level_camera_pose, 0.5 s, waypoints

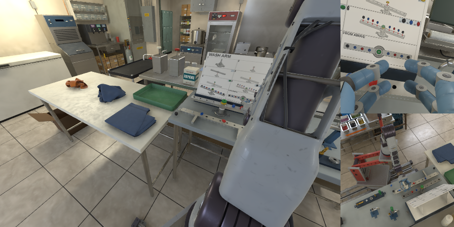R 466 377 584, 50 26 83, 87 -22 -45, 23, tips 18 -20 146, 18 19 146, -18 18 146, -18 -18 146. Base. Head -31 37. Camera 1388, 0 60 80, 100 0 0
R616594396550526583587478455023t500500500i500500500m500500500r500500500 B500500500 E500500

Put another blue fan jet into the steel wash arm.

R617596388540570559590456492027t500498501i500503501m500503501r500497501
